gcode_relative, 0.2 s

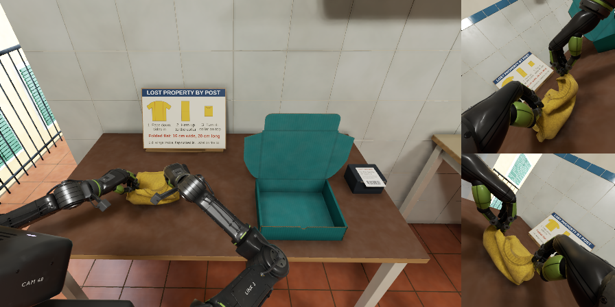R 579 -80 932, 40 24 -89, 76 46 46, 0, tips 15 48 121, 22 56 125, 5 55 125, -12 50 122, -28 52 109. L 558 55 927, 40 -22 -89, -78 42 -46, 0, tips 14 -49 120, 21 -59 126, 4 -57 126, -13 -51 122, -28 -53 109. Base. Camera -92 -309 1572, 80 2 -60, 1 -100 -1

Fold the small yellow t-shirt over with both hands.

T1 G91 G1 X-22.8 Y-0.4 Z-12.4 A1.2 B-2.0 C-0.6 S0.0
T2 G91 G1 X-19.3 Y-0.2 Z-13.0 A-1.1 B-2.2 C0.0 S0.0
